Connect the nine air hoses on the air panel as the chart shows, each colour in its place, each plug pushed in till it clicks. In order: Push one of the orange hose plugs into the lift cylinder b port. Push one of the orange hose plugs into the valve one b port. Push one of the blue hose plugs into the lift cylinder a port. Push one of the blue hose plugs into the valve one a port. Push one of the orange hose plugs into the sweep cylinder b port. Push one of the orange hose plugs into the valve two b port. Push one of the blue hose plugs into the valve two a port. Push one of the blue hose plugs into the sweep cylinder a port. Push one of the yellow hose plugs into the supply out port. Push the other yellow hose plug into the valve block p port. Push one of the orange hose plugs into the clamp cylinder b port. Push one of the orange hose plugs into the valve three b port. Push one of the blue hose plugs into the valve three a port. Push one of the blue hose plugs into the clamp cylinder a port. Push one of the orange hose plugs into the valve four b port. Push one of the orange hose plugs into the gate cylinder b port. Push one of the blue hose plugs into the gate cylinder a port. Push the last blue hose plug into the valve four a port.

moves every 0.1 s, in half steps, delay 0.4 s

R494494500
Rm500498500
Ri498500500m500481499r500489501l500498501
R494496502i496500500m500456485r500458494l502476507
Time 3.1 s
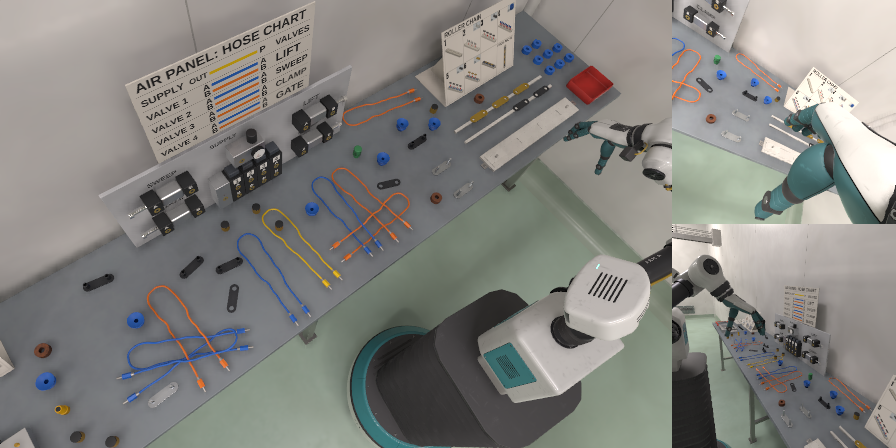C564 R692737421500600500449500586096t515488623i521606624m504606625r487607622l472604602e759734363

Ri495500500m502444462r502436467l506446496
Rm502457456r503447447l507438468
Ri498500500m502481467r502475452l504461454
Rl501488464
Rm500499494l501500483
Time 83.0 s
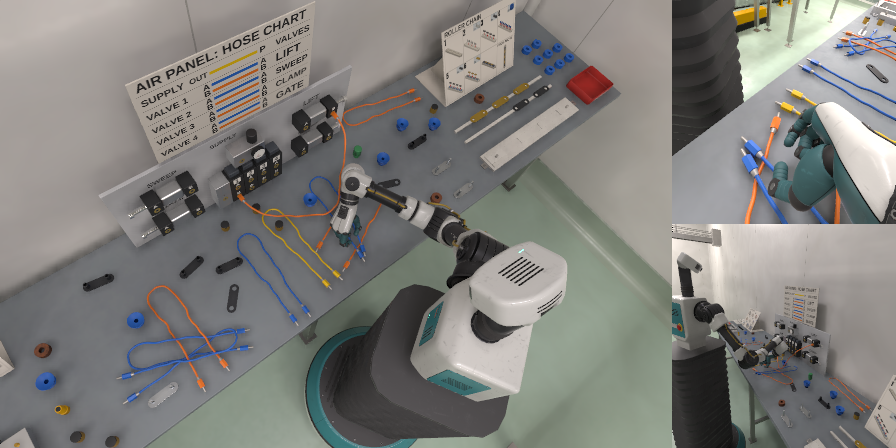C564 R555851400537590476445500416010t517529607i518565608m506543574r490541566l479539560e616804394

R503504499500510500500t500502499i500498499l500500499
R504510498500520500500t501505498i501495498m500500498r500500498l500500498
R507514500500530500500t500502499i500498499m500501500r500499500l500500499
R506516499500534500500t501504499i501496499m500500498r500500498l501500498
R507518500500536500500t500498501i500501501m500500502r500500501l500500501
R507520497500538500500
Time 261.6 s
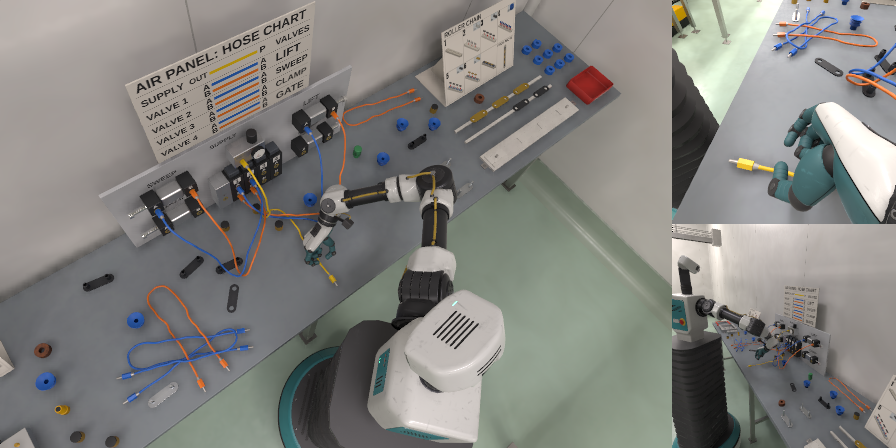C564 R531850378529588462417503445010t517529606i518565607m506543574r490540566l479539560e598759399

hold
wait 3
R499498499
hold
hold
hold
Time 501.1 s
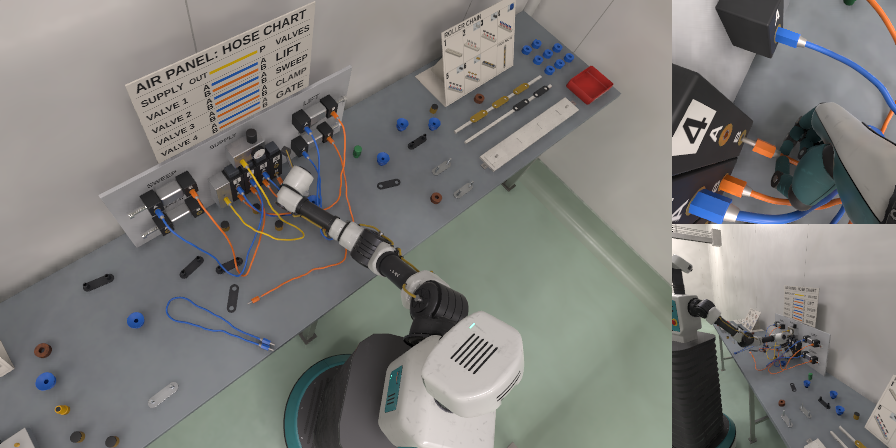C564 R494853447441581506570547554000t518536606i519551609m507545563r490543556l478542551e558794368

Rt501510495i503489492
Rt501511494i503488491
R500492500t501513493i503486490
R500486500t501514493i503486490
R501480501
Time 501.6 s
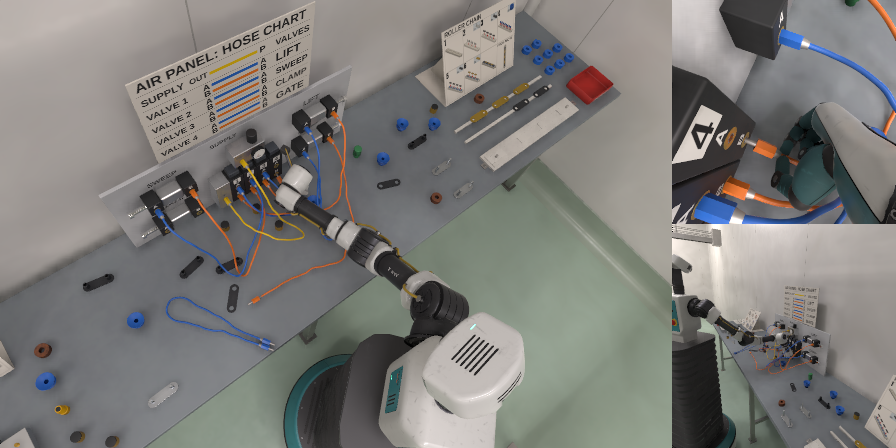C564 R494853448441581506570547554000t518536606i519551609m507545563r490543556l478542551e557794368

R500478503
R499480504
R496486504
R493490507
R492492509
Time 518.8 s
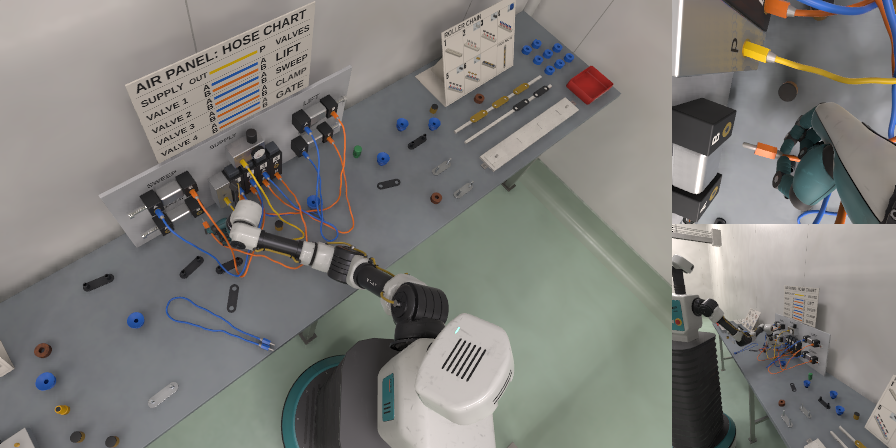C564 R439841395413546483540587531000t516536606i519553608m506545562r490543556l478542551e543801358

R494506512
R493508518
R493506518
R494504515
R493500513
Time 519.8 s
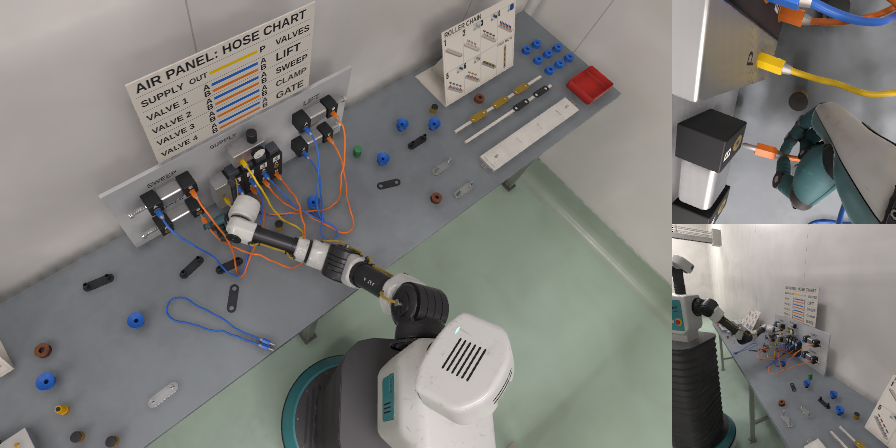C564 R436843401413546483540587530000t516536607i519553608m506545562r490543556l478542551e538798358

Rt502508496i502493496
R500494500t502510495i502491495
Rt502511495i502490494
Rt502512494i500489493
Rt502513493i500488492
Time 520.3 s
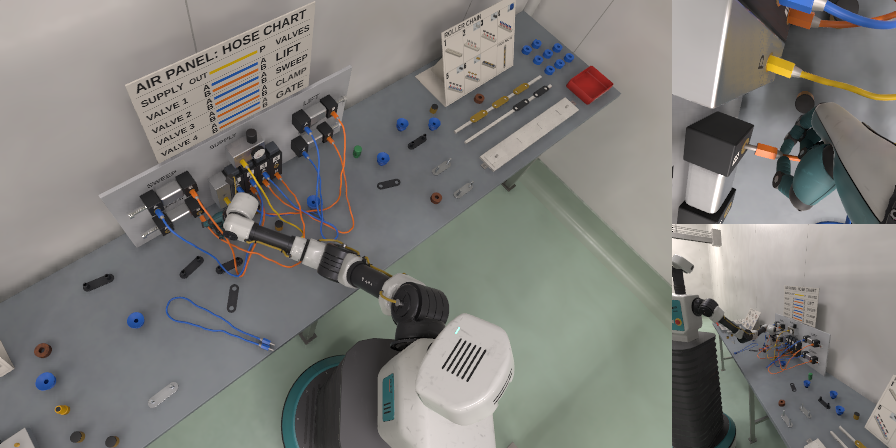C564 R435843402413546483540587530000t516536607i519553608m506545562r490543556l478542551e536797358

Rt503515492i502486491
hold
R500492500
R501486502
R501482502
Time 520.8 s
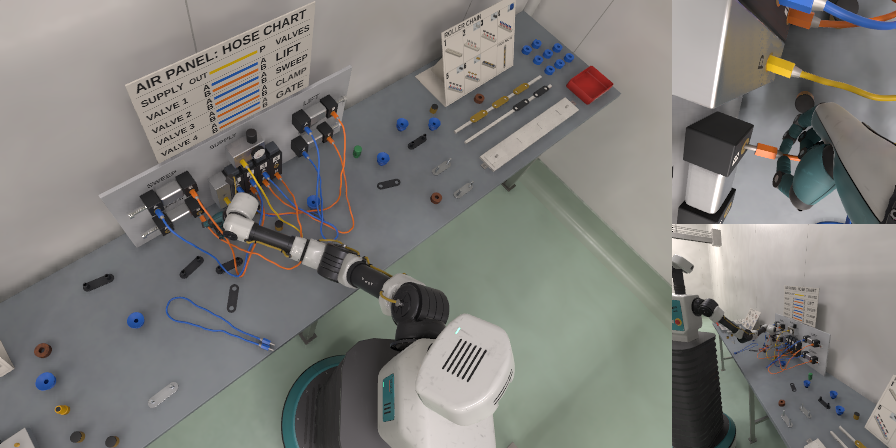C564 R435843402413546483540587530000t516537607i520553608m506545562r490543556l478542551e536797358

R502478503
R501480504
R498486507
R495490506
R493492510
R493492510
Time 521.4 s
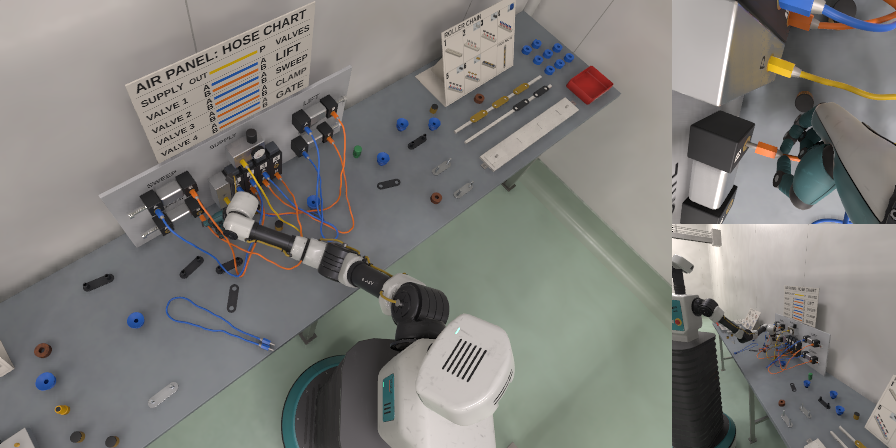C564 R435841402413546483540587530000t516537607i519553609m506545562r490543556l478542551e537796359

R491492512
R490492513
R490492513
R491492514
hold
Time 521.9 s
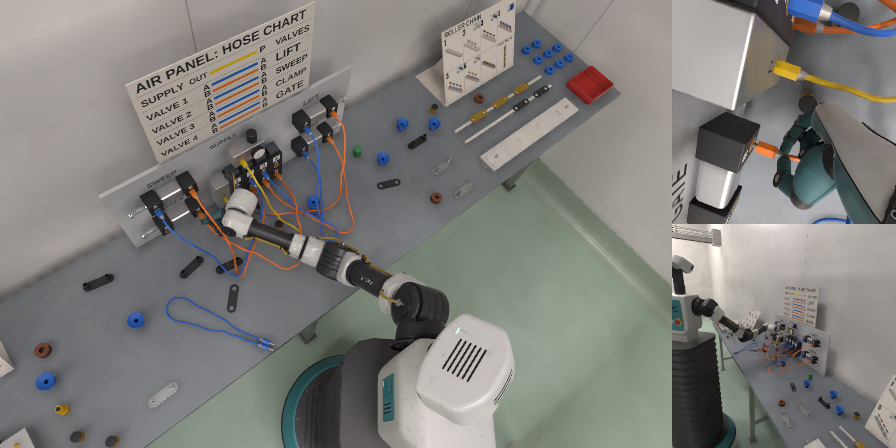C564 R434841403413546483540587530000t516537607i519554609m506545562r490543556l478542551e534795359

R496492505
R498494501
R500494497
R502494496
R504494495
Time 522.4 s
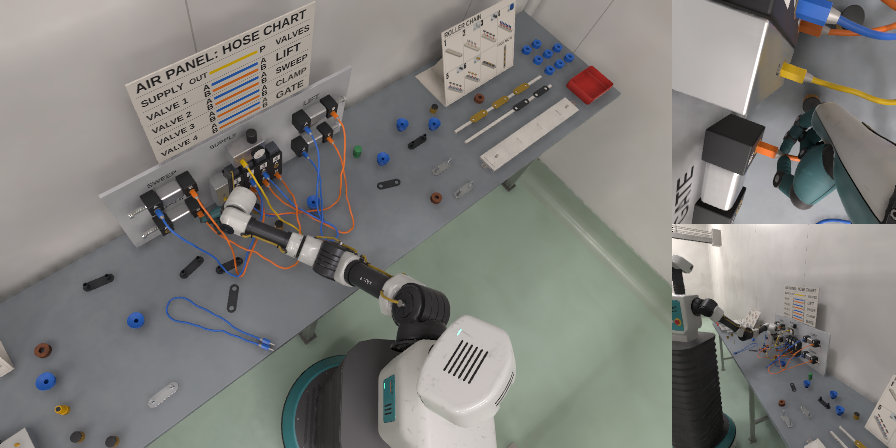C564 R434841404413546483540587530000t516537607i519554609m506545562r490543556l478542551e533794359

hold
Rt503515491
hold
hold
hold
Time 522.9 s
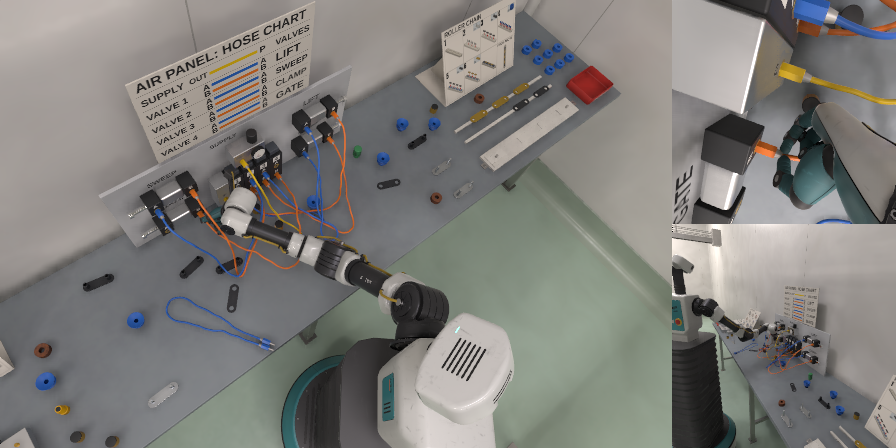C564 R434841404413546483540587530000t516537607i519553609m506545562r490543556l478542551e534795359

hold
Rt502510494i501491493m500499503r500499502l500499501
Rt502501499i500502497m500498507r500498506l501498505
Rt501493501i497510499m500499507r500498505
Rt499490502i493511499m500500506r500498508l501498507
Rt499490502i496510500m500500506r500499506l500499506
Rt500496499i499504500r500499506l500499506
Rm500500502r500500504l500500504
R505496496t500501499i500499500m500500501
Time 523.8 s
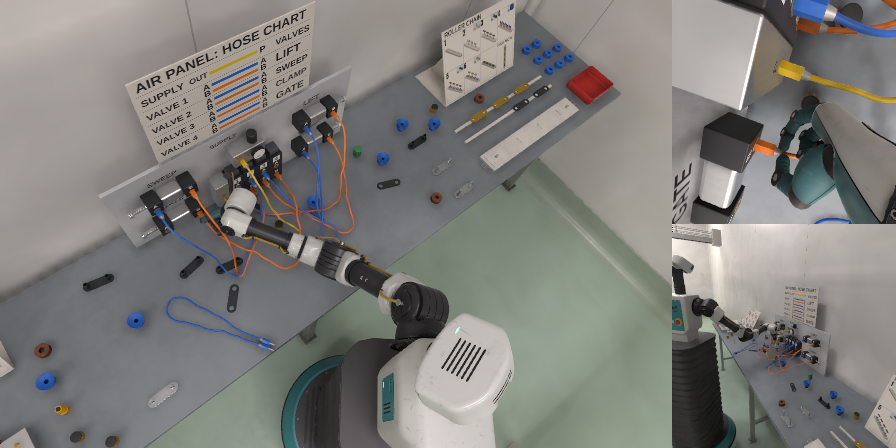C564 R434840404413546483540587530005t518532607i519562608m506544569r490541562l479539556e534795359

R517490499
R534482499
R555474486r500500499l501500500
R569468465r500500498l501500499
R575458437l500500498
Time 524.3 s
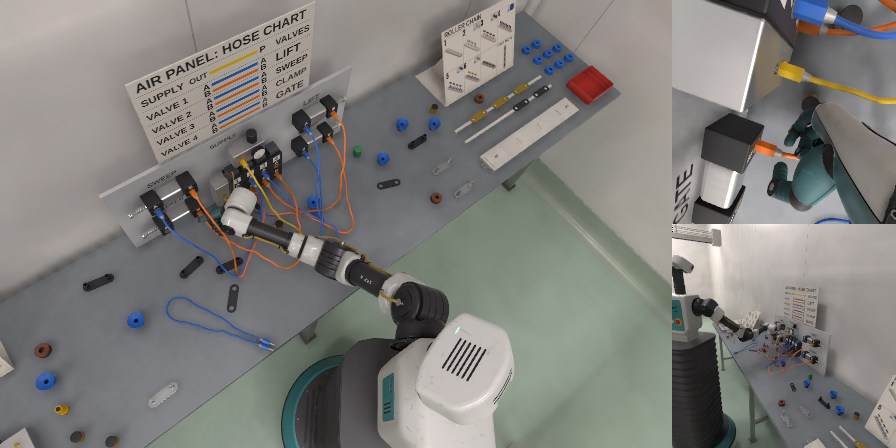C564 R435840404413546483540587530011t518529607i517565608m506543574r490540568l479539562e536795360

R576452414500498500500
R567452406505480496500
R554458413508460494500l500500499
R544466416511444491500
R537472414510438493500
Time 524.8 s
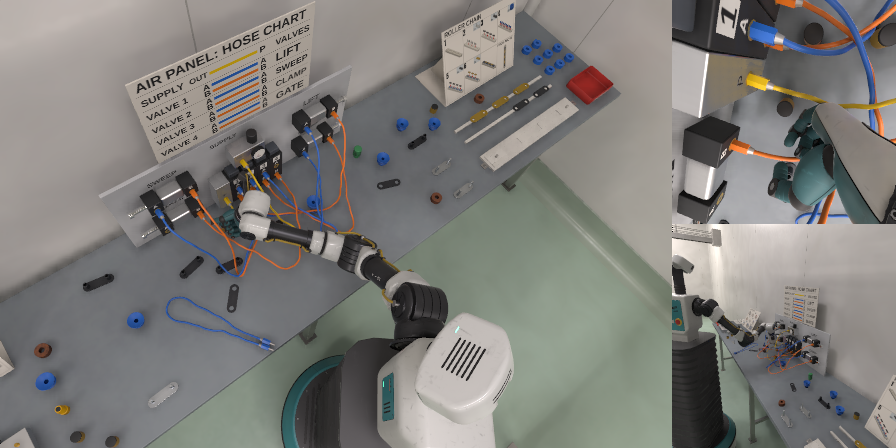C564 R448834397413546484540586531010t517529607i517565608m506543574r490540567l479539561e558798368

R531480416509436496500
R526484419509436498500
R521492429507438500500
R518498438505438504500
R515502448505438506500
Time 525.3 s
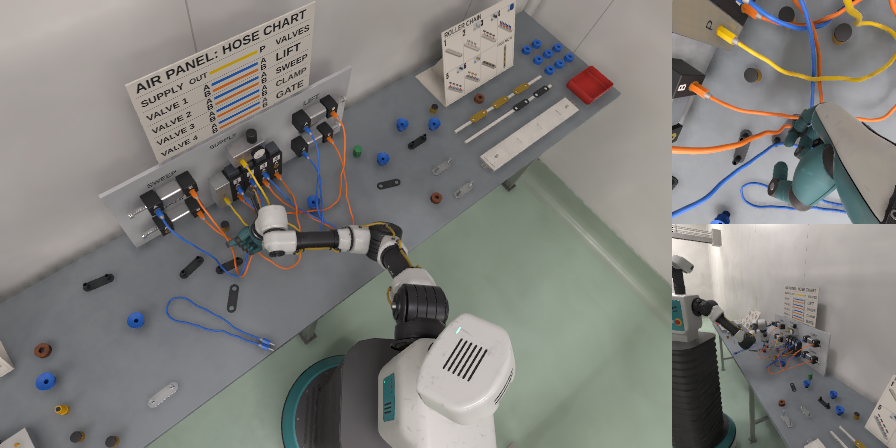C564 R461826376425552459530582549010t518529607i517565608m506543574r490540566l479539560e570792376

R515504453505438506500
R514506456506438508500
R514506459504440509500
R516508462504440512500
R519508465504440512500
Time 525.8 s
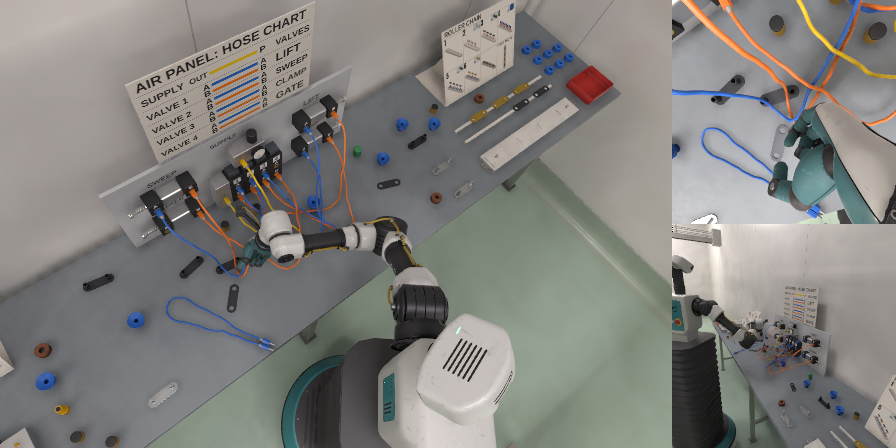C564 R467825359453554430499579562010t518529607i517565608m506543574r490540566l479539560e571790377

R523510467503440513500
R523508470503440513500
R525508471502440516500
R525508471503440518500
R528508474502440519500
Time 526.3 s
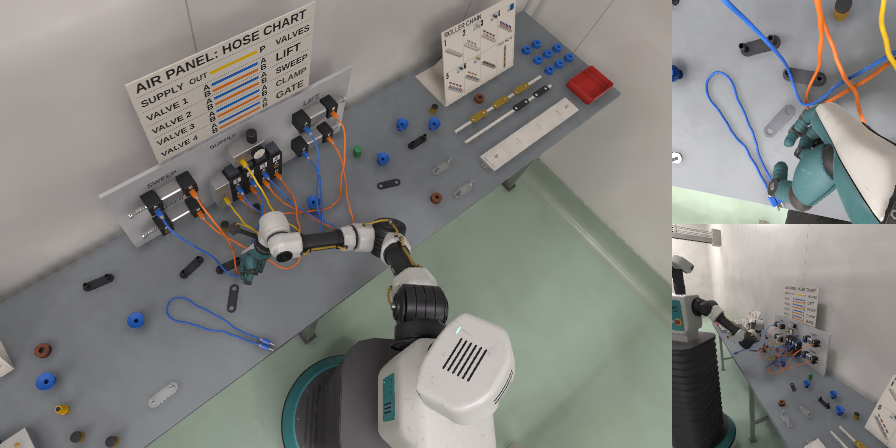C564 R473828350491555417459574553010t518529607i517565608m506543574r490540566l479539560e570792376

R529508475502440519500
R532506476500442520500
R532506476500442520500
R533506477499442521500
R534506479497442522500
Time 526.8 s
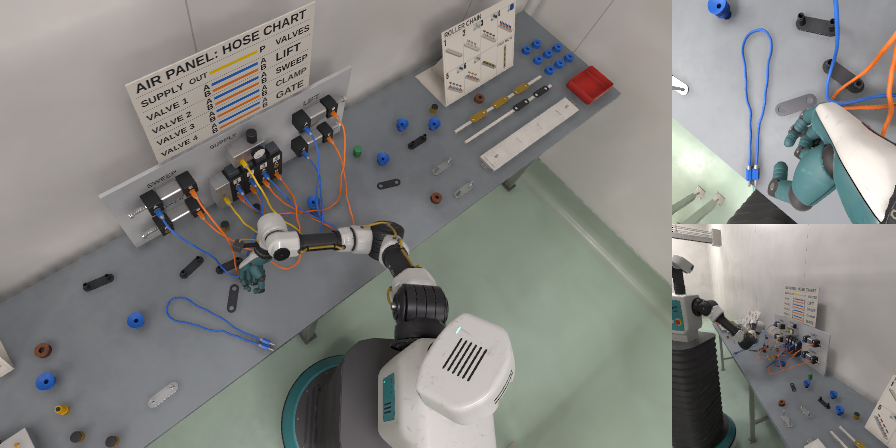C564 R480831344521556420431567529010t518529607i517565608m506543574r490540566l479539560e569794374

R537506479497444522500
R538506481497444522500
R535506480495446524500
R534506482495448524500
R529504485496454521500
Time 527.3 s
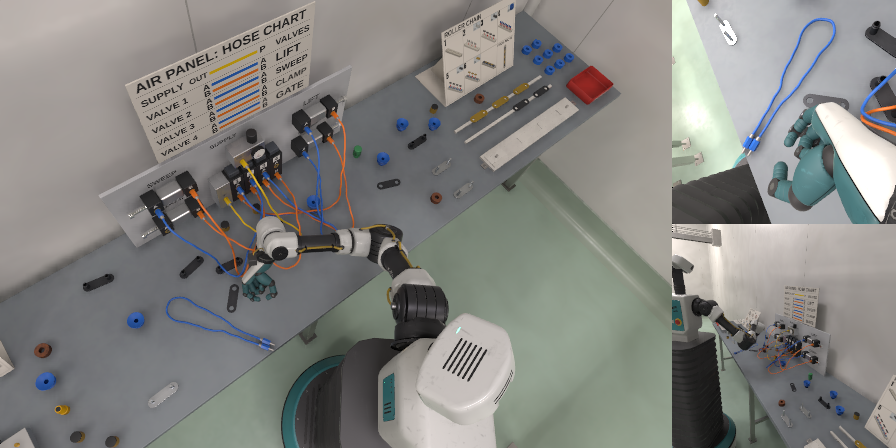C564 R490833339547563438415551487010t518529607i517565608m506543574r490540566l479539560e569795373

R526502488496462518500
R517500492499476511500
hold
hold
hold
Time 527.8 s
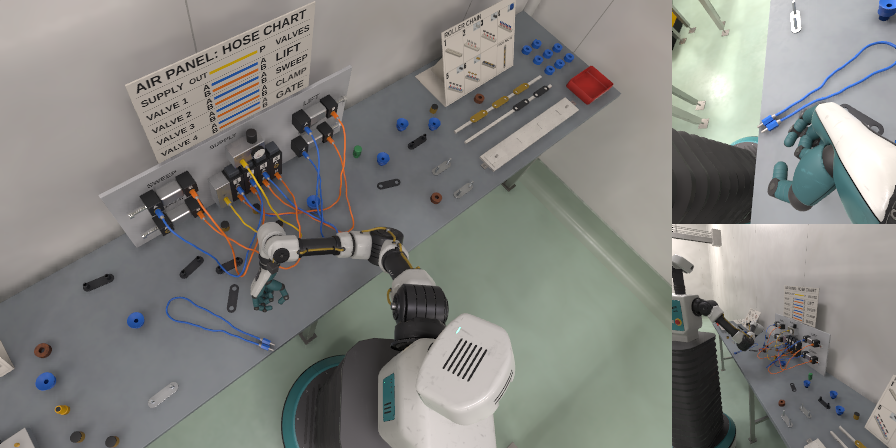C564 R497835337556570456419536454010t518529607i517565608m506543574r490540566l479539560e570797372

R499498498
hold
R499498498
R499498498
hold
R499498498
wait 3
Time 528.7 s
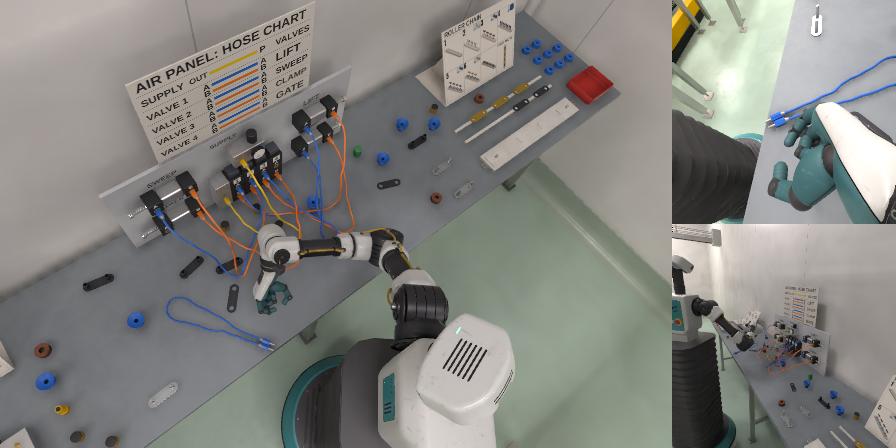C564 R499836337557571460421533448010t518529607i517565608m506543574r490540566l479539560e570797371

B505501506
B516503517
B527506528
B535508537
B539509541
B539508541
B534507536
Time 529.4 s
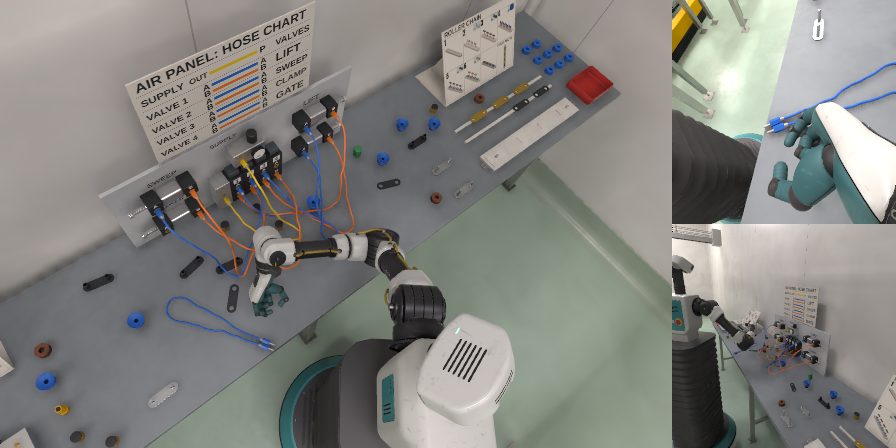C564 R492835333558572462423533445010t518529607i517565608m506543574r490540566l479539560e559797370

B525505526
B513503514
hold
R510496502
hold
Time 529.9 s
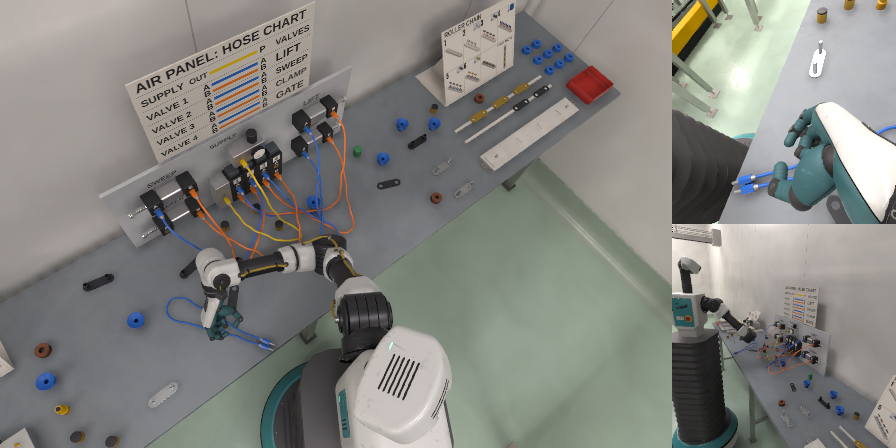C564 R462836316564571470432534435010t518529607i517565608m506543574r490540566l479539560e528797364

hold
hold
hold
hold
hold
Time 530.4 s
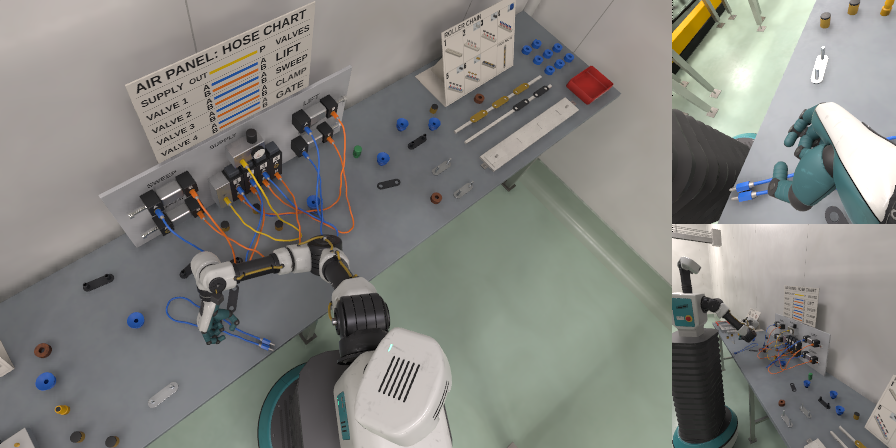C564 R464836316563572470432533434010t518529607i517565608m506543574r490540566l479539560e527797363

hold
R508500498498492505500
R516504496497482511500
R522510495494472514500
R529514494491466518500
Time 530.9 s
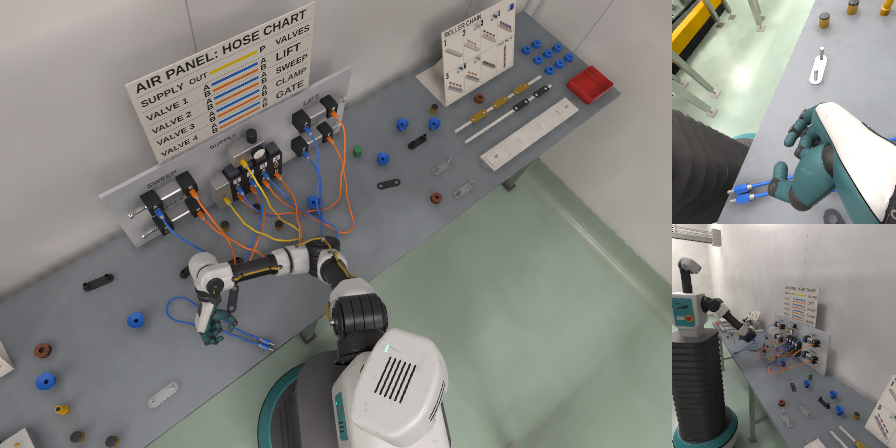C564 R463836316563572471432533434010t518529607i517565608m506543574r490540566l479539560e526797363

R531522495490460521500
R536528495489456523500
R538534496488456524500
R537536497488458524500
R532534497488462524500
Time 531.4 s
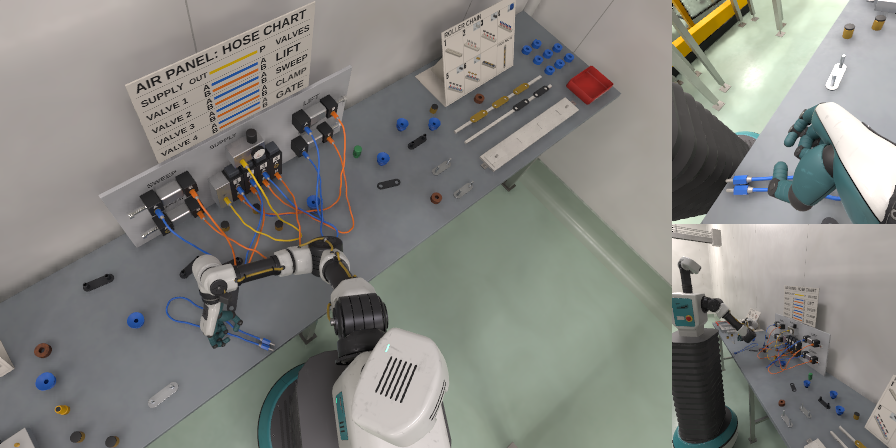C564 R469840316559579482448520417010t518529607i517565608m506543574r490540566l479539560e529798363

R526530498489466522500
R520524499491472518500
R514520497494478514500
R507510496497486508500
hold
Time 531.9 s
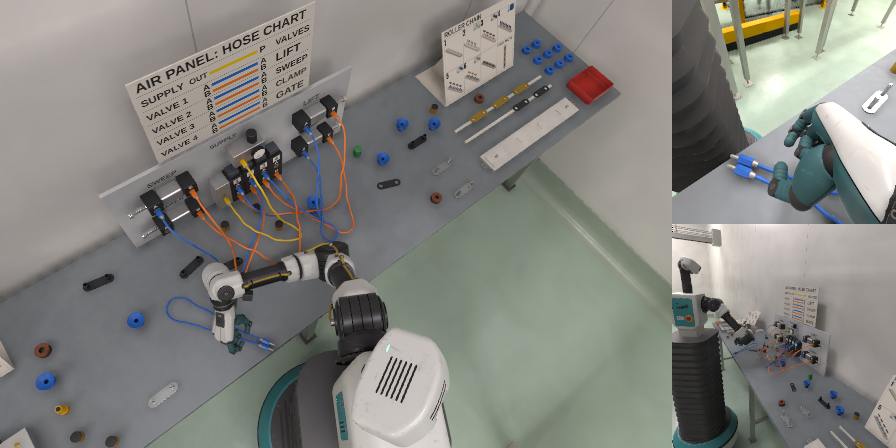C564 R476848316548587490473504404010t518529607i517565608m506543574r490540566l479539560e534801360

hold
hold
R509512495500498500500t500502499i500498499
R518526491500496500500t500505498i501495498m500500498r500500498l500501498
R525538487500494500500t500502499i500498499m499500500r500500499l501500500
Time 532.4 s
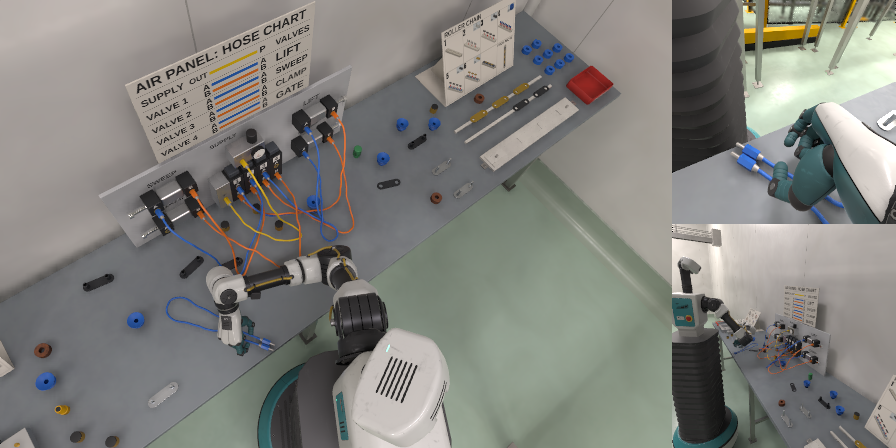C564 R477851316543590493483500401010t518529607i517565608m506543574r490540566l479539560e535802359

R525538487500492500500t501505498i501495498m500500498r500501498l500500498
R518536491t500498501i500501501m500500501r500500501l500500501
R510532493l500500501
R504526495i499503502
R503520496
hold
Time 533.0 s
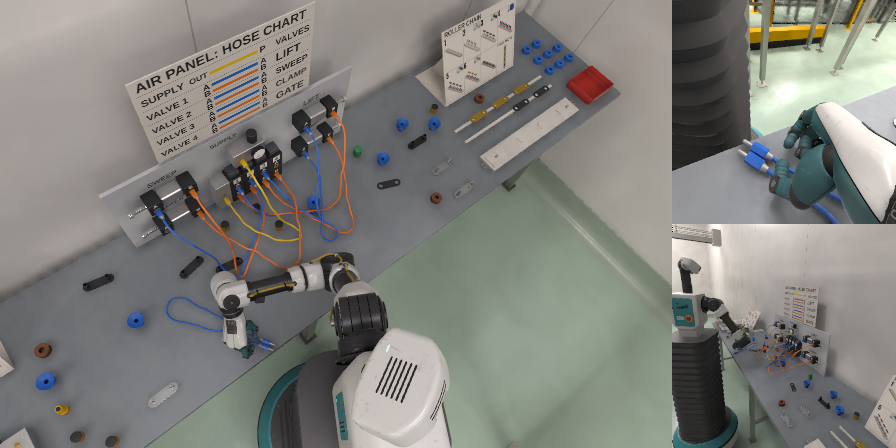C564 R482858314544590494487500401004t518533605i518561606m506543573r490540565l479539558e539807353

R501508497
hold
Rt498498503
Rt497498503
Rt498503503i501495500
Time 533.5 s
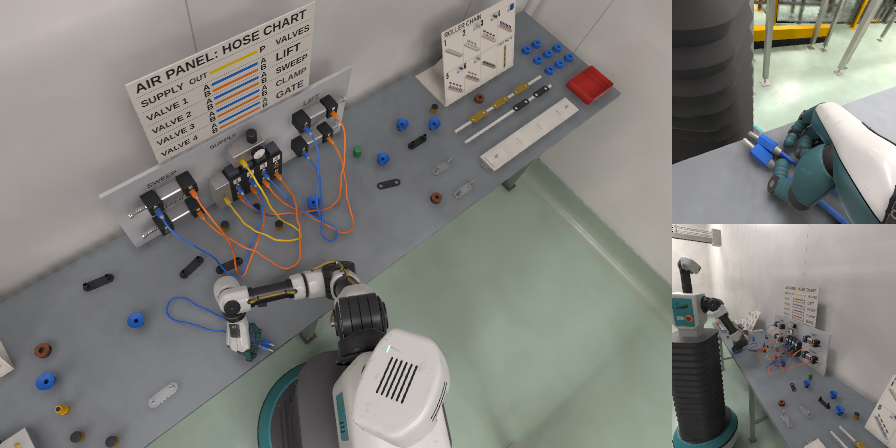C564 R482863314544590495488500401007t519531604i518564608m506543574r490540566l479539560e539809350

Rt498503502
Rt498502502i501495500
Rt498497502i500495500
Ri500495500
Ri500495500
Ri501495500
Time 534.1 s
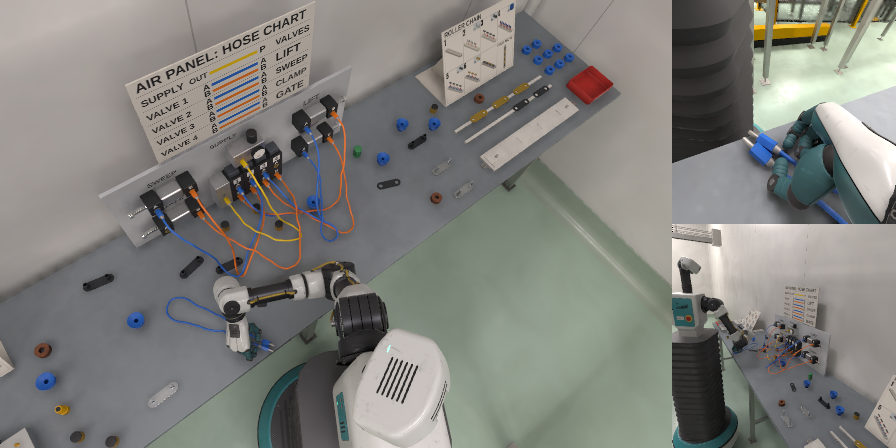C564 R482863314543590495488500401002t519534605i518560608m506543574r490540566l479539560e539809350

Ri501495499
Rt499500501i501498498
Rt499504500i501495497m500500498r500500498l500500498
Rt499503500i500497497r500500497
Rt499503501i500496498m500500497l500500497
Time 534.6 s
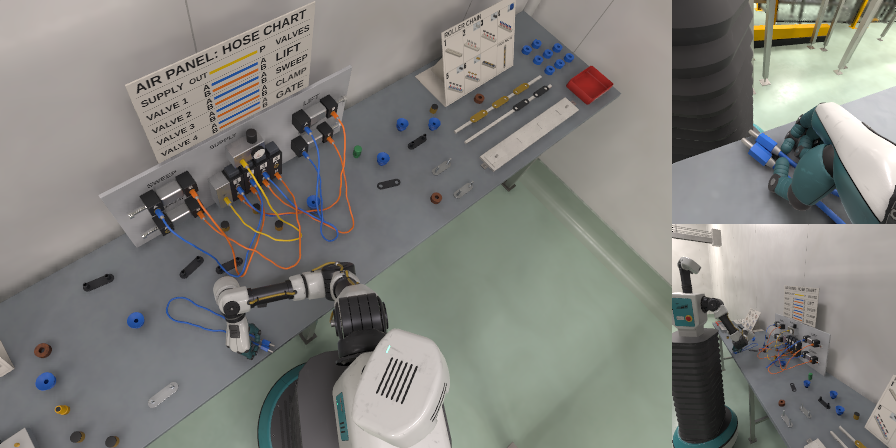C564 R482863314543590495488500401001t519533604i519554609m506543574r490540566l479539560e539809350

Rt499503500i501495497m500500497r500501498
Rt499501501i501496498r500501498l500501498
Rt499502500i501495497
Rt499503500i501494497
Rt499504499i501493496m500500499r500500499
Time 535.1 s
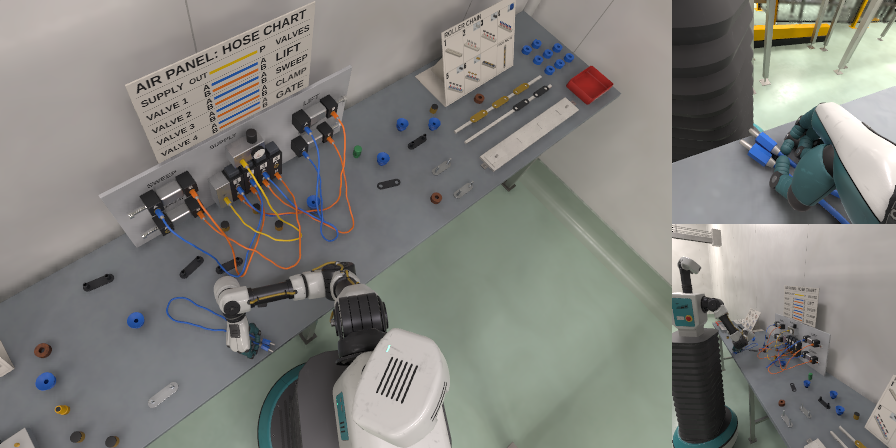C564 R482863314543590495488500401000t519535604i519552608m506543571r490540563l479539557e539809350

R501494497i501492496l501500499
R501486497t499505498m500501498r500501498
R501474497t500506498i502491495
R501462497t500508497i502490494m500501498l500501499
R501452497t500507497i502491494m500500498r499501498l500501498
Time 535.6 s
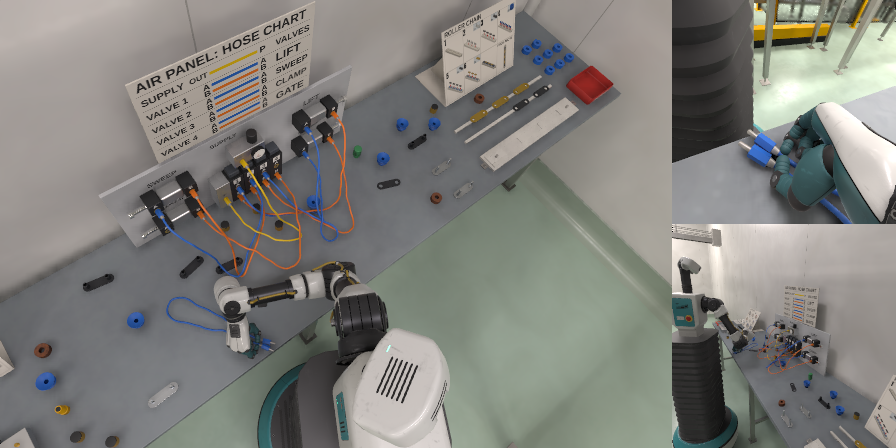C564 R482863314543590495488500401000t519536605i519552608m506543569r490541561l478540556e539809350

R501450497t500506498i502492495m500500497r499501497
R501464497m500500497l500501498
Rr500501498l500501498
Rm500501498r500501498
hold
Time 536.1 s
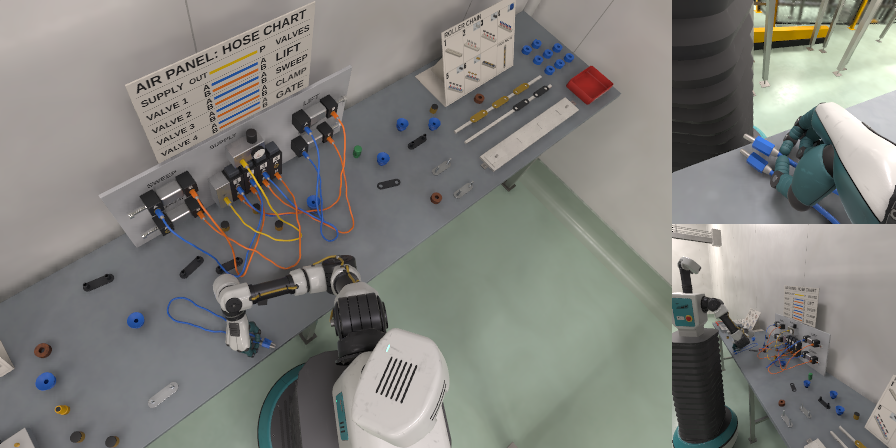C564 R483855314543590495488500401000t519536605i519551609m507544566r490542558l479541553e539805356

hold
R483474493503498510500
R467446488506496521500
R452418477510494533500
R450404467510496537500
R447392453508502538500
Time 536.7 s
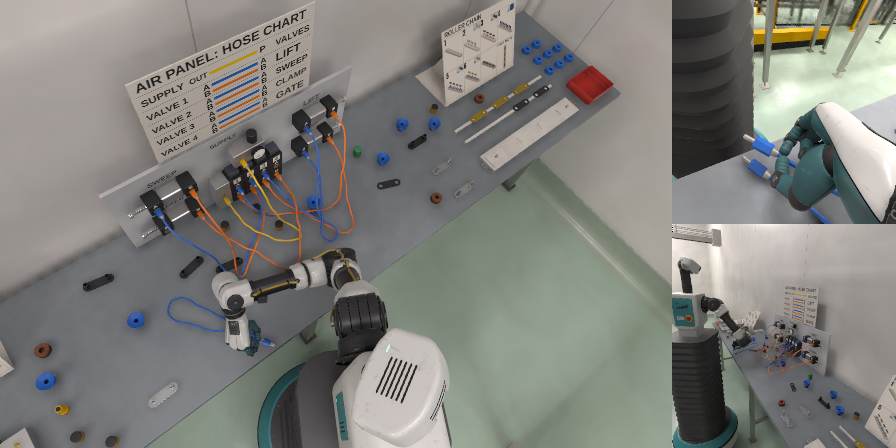C564 R483853314544590495488500401000t519536606i519551609m507545563r490543556l478542551e539803358

R443384441504510538500
R438390431498524532500
R431402423492538524500t500507497i502492494
R428418420485548510500
R426430421479554499500t500508496i502490493
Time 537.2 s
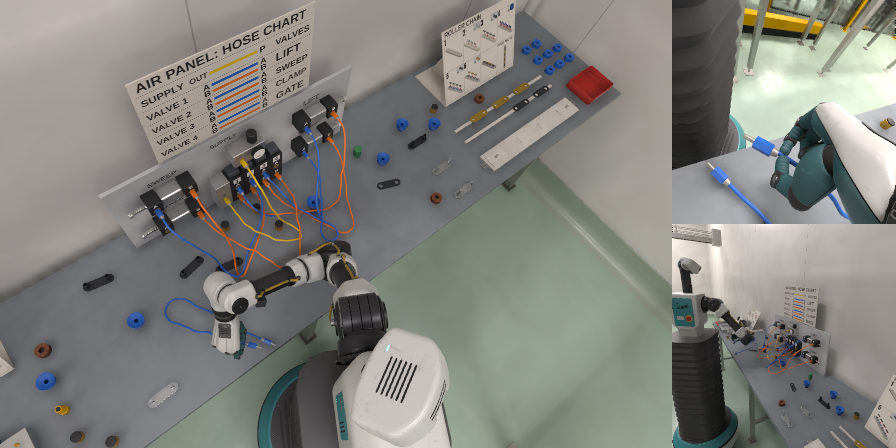C564 R469829306514599502488504401000t519536606i519551609m507545563r490543556l478542551e532800361

R430442428478556491500t500509496i502489492
R434448433476556488500t501511495i503488491
R440448439476554483500t500512494i502487490
R442448444477554481500t501513493i503486489
R444448452478554480500
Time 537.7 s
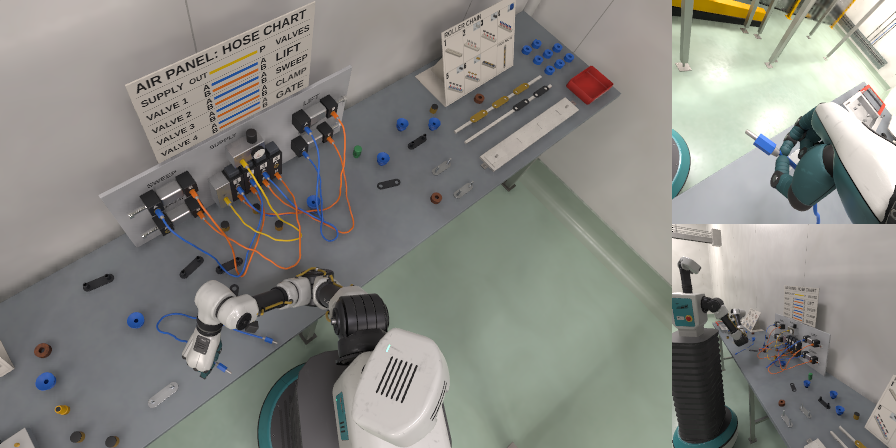C564 R454812290504599489456492411000t519536606i519551609m507545563r490543556l478542551e519813334

R446446460479556481500
R450446472481556480500
R451448483484558481500
R453452495485558483500
R455454505486558485500
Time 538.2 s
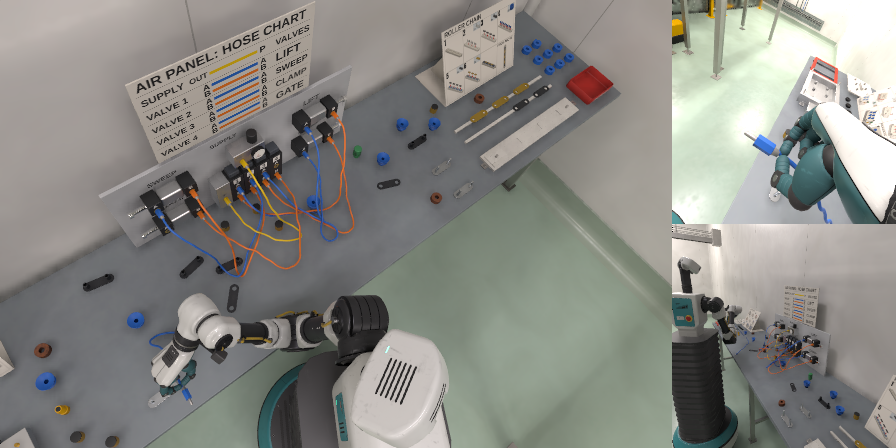C564 R439800276509594467420487442000t518536606i519551609m507545563r490543556l478542551e507814306

R459462516486558487500
R460468523488560486500
R462476531488560486500
R462482535490560485500
R465490541490560485500
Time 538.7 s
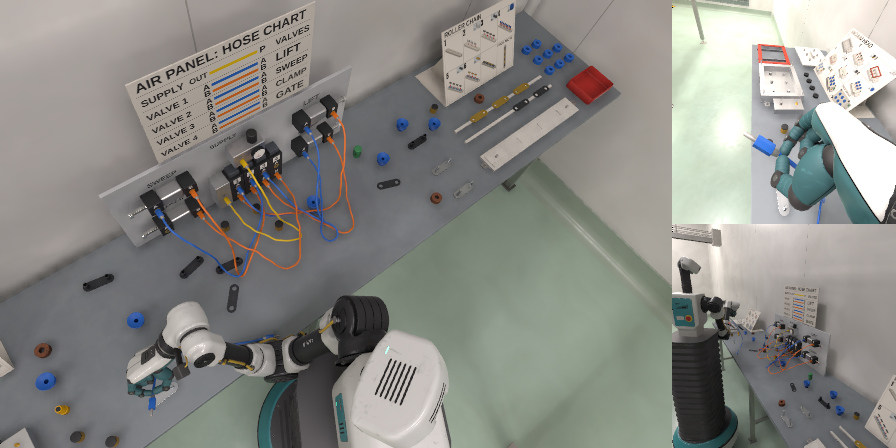C564 R427788273503587450401495487000t518536606i519551609m507545563r490543556l478542551e499809292

R465498545490560485500
R467508550492560484500
R467516555492560484500
R471524557494560483500t501513493
R471532562495560482500
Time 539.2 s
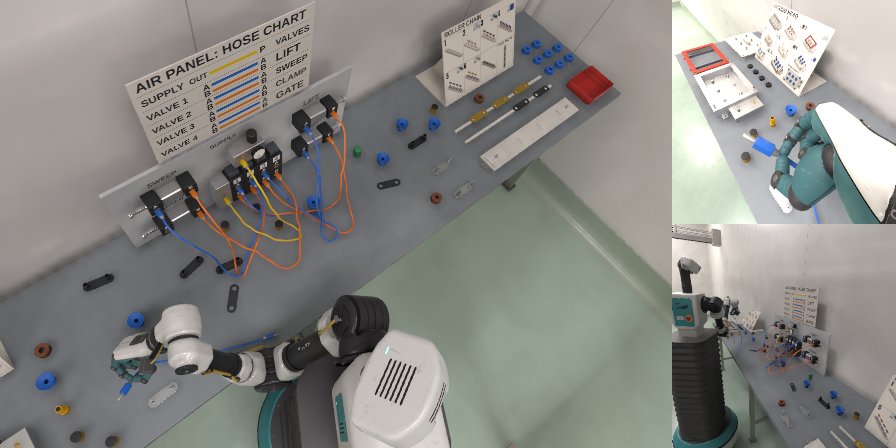C564 R416784282485582444409511540000t518536606i519551609m507545563r490543556l478542551e494805288

R475540565495560482500t501512494i503487490
R477548570498560483500t501511495i503488491
R484556573498560483500t501509496i503489492
R486562579500560482500t500508496i502490493
R493568582503560483500t500507497i502491494
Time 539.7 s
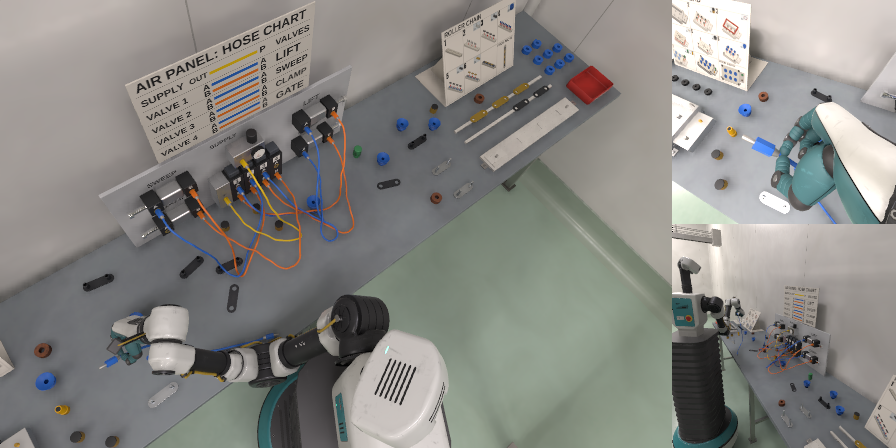C564 R408790295472581449437524574000t518536606i519551609m507545563r490543556l478542551e491804293

R497570587505560484500t500506497i502492494
R504572592508560485500t500507496i502491493
R509572597509560487500t501509496i503489492
R519574603512560487500t500506497i502492494
R525572606514560488500t500507497i502491494
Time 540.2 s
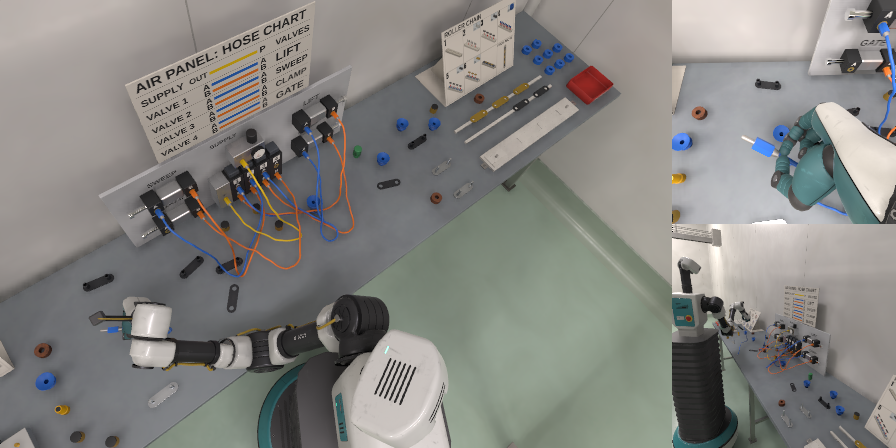C564 R403807317462587468489531595000t518536606i519551609m507545563r490543556l478542551e490804302

R532570612517560489500t500506497i502492494
R537564612519558493500t500507497i502491494
R544560612521554492500t500508496i502490493
R548556612521550494500t500506497i502492494
R547546606521546494500
